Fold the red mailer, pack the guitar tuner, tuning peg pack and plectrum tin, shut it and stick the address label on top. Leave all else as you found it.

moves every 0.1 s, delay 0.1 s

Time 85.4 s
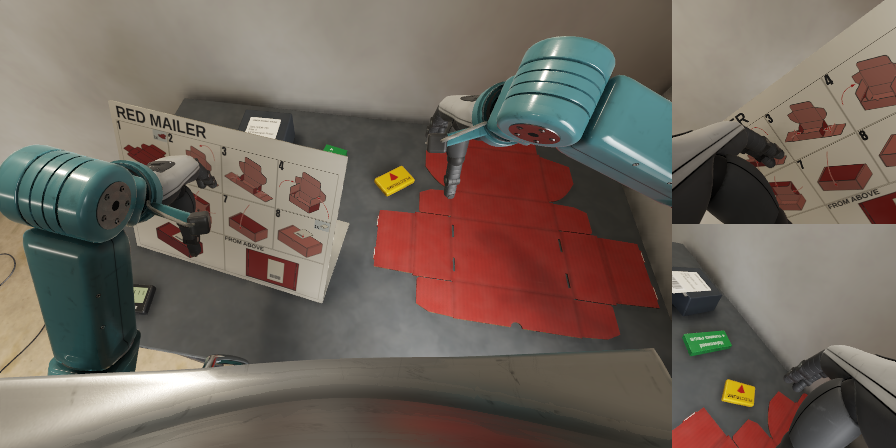C559 R543598330500600500497500600096t515488623i521606624m504606625e610571282 L452606312500600500503500400096t515512623i521394624m504394625e430612247

hold
R500498500 L500498500
R500492500e497500498 L500492500e501493500
R500485500e494496495 L500485500e501485498
R500479499e494490495 L500479500e502479498
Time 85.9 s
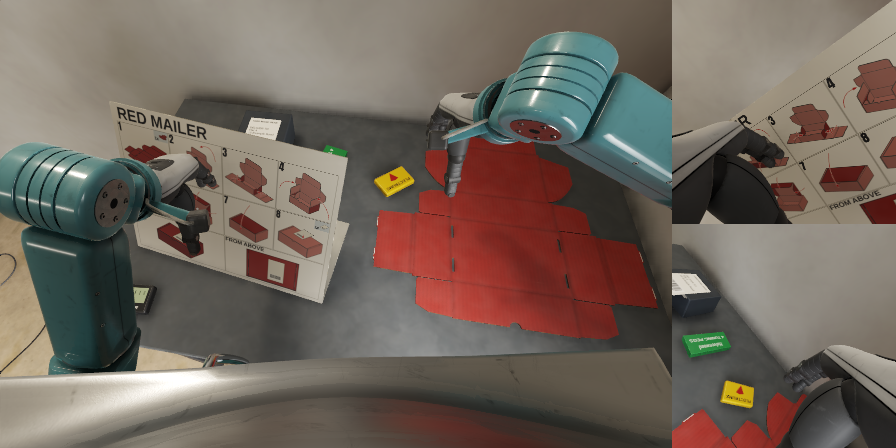C559 R543597331500600500497500600096t515488623i521606624m504606625e609573282 L452605312500600500503500400096t515512623i521394624m504394625e430612248

R500474499e494487497 L500475499e502477502
R500473500e494485498 L500473500e502477504
R500477501e495485497 L500476500e501478501
R500479501e496484497 L500479500e501478498
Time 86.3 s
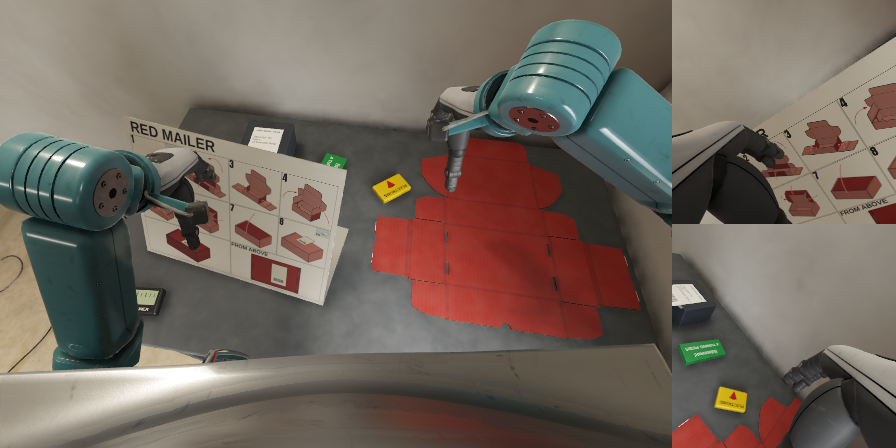C559 R543595332500600500497500600096t515488623i521606624m504606625e606576283 L452604314500600500503500400096t515512623i521394624m504394625e431612250

R500479500e496484497 L500479500e501478499
R500479499e496484497 L500479500e501478499
R500480500e497484497 L500480500e500479498
R500481500e497484497 L500480500e500479498
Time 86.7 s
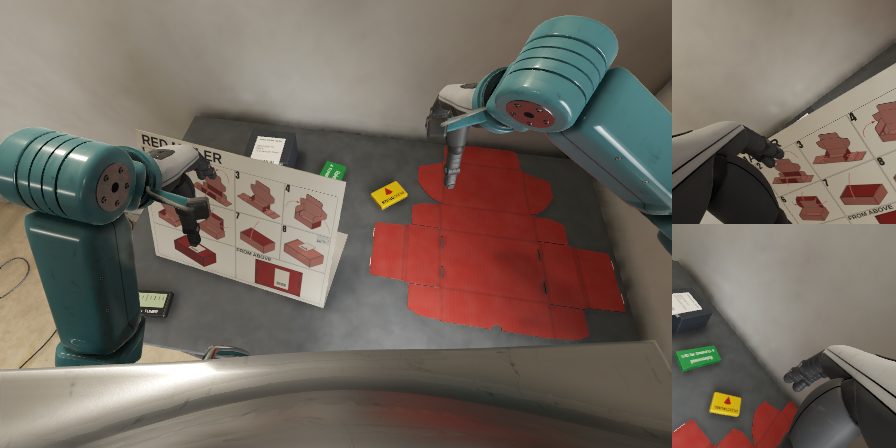C559 R543596333500600500497500600096t515488623i521606624m504606625e605578283 L452604315500600500503500400096t515512623i521394624m504394625e432612251

R500480500e496485497 L500480500e500479498
R500479500e495485497 L500479500e501479499
R500482500e495487496 L500482500e501479496
R500487501e495490494 L500488500e500482493
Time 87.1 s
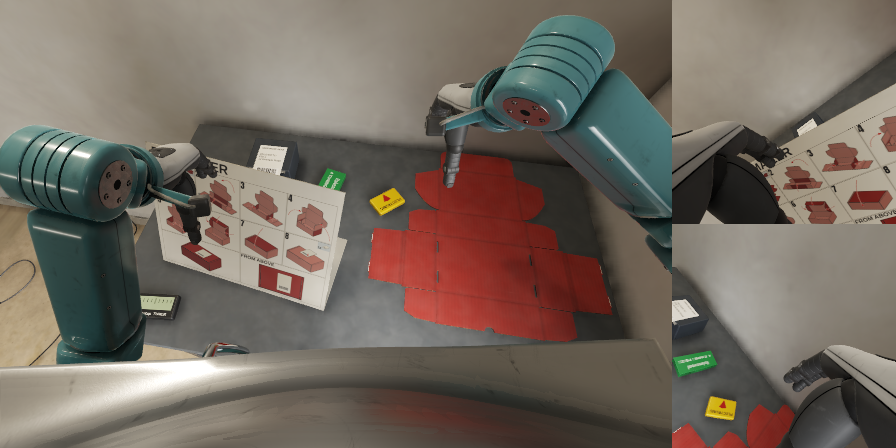C559 R543596334500600500497500600096t515488623i521606624m504606625e603581282 L451605316500600500503500400096t515512623i521394624m504394625e432612251

Re495498495 L500495500e500491494
hold
hold
R500499500
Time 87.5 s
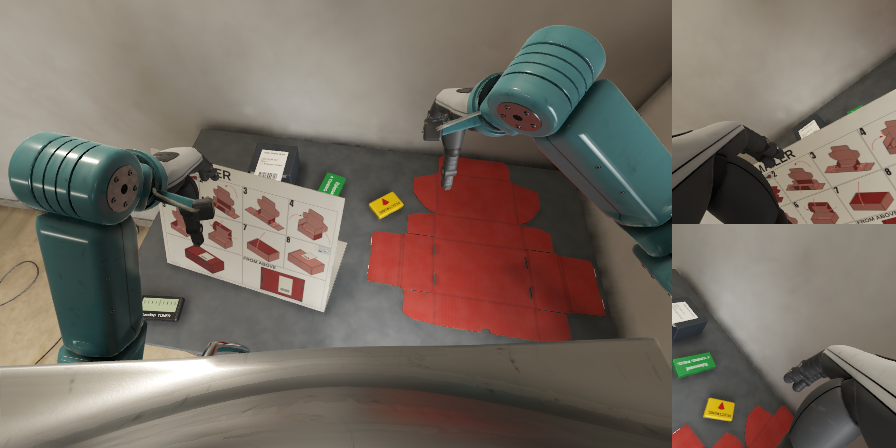C559 R543598335500600500497500600096t515488623i521606624m504606625e602584281 L451606316500600500503500400096t515512623i521394624m504394625e432612249

hold
L500499500
Lt500503499i500496498m500498499
Lt500511495i500488494m500492496
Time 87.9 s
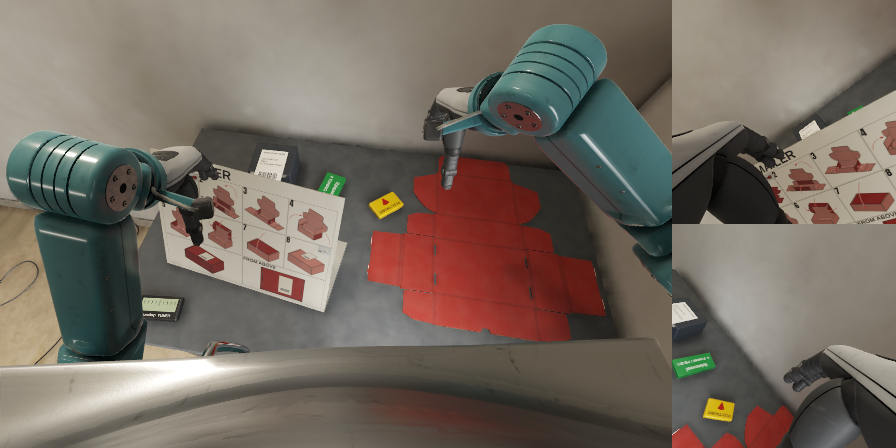C559 R543598335500600500497500600096t515488623i521606624m504606625e602584281 L451606316500600500503500400096t515512623i521394624m504393625e432612250

Lt500518490i500479487m500487492
Lt504521485i500479485m500481486
Lt500515488m500486489
Lt501508492i500492491m500490492
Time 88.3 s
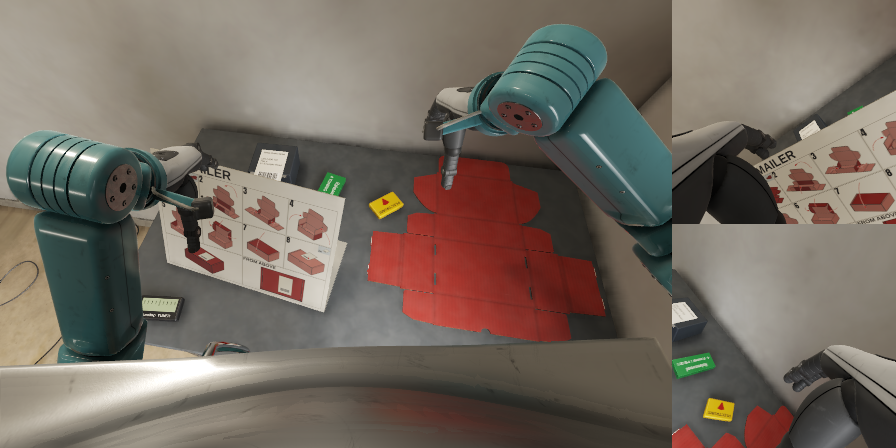C559 R543598335500600500497500600096t515488623i521606624m504606625e602584281 L451606316500600500503500400096t517534610i521374612m504376613e432612250

Lt497503496i500496495m500494495
hold
Lt499500499
Rt500497499i500504498m500502499
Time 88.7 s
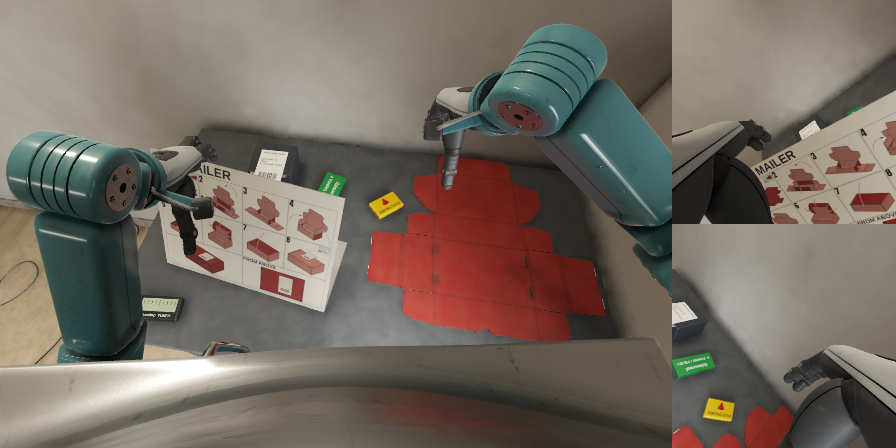C559 R543598335500600500497500600096t515488623i521606624m504606625e602584281 L451606316500600500503500400096t515536606i521370607m504370608e432612250

Rt500489495i500512494m500508496
Rt500482489i500520487m500513492
Rt501480485i500521485m500519486
Rt500486488i500514488m500514489
Ri500508492m500510492
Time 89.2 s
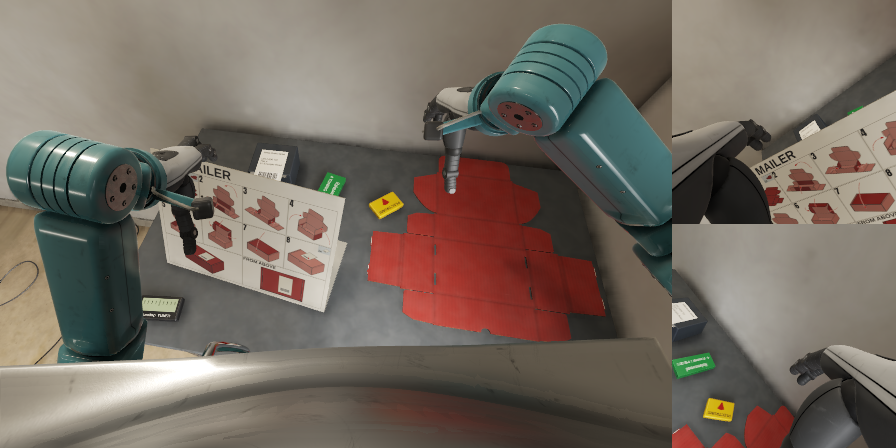C559 R543598335500600500497500600096t516469611i521624612m504622615e602584281 L451606316500600500503500400096t515536606i521370607m504370608e432612250

Rm500506495
hold
Rt500499499
B499506495
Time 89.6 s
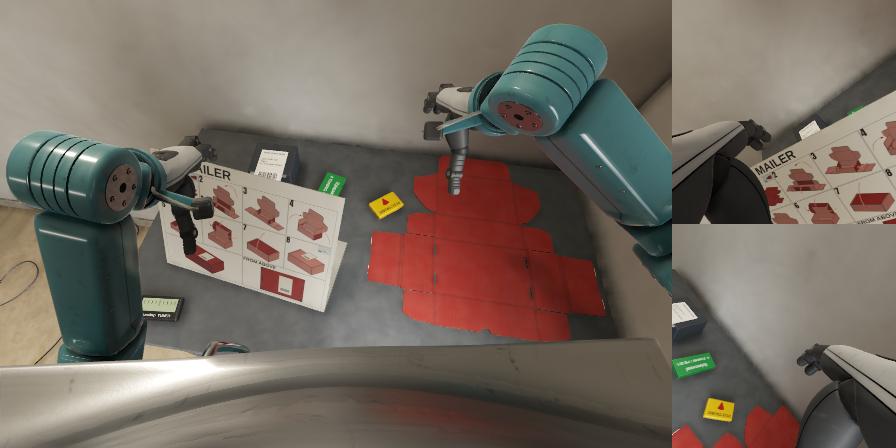C559 R543598335500600500497500600096t515464607i521630607m504630608e602584281 L451606316500600500503500400096t515536606i521370607m504370608e432612250

B497516486
B495528475
B494539466
B493548459
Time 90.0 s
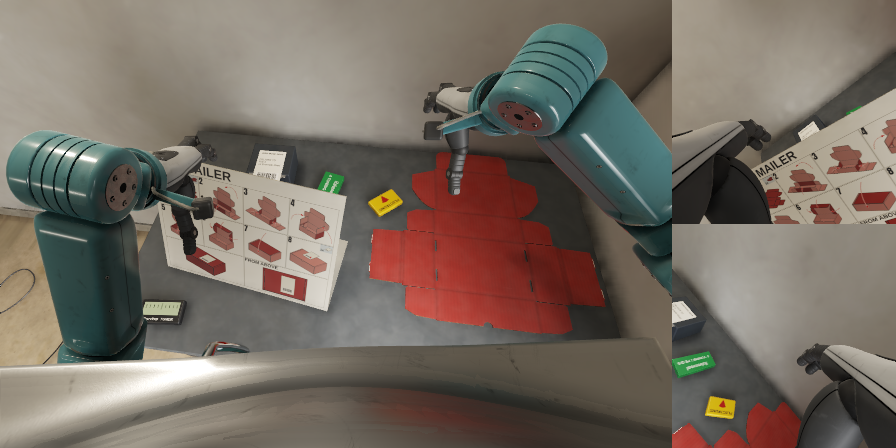C559 R542598334500600500497500600096t515464606i521630607m504631608e599584279 L451606316500600500503500400096t515536606i521370607m504370608e429612250

B492555453
B492560448
B492563445
B491564445
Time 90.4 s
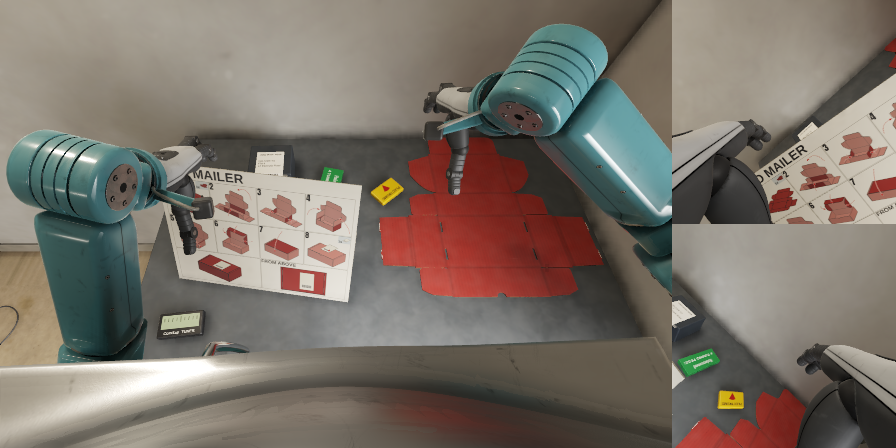C559 R543598335500600500497500600096t515464606i521630607m504631608e599584278 L451606316500600500503500400096t515536606i521370607m504370608e428612251

B491562446
B492558449
B493553454
B494545461
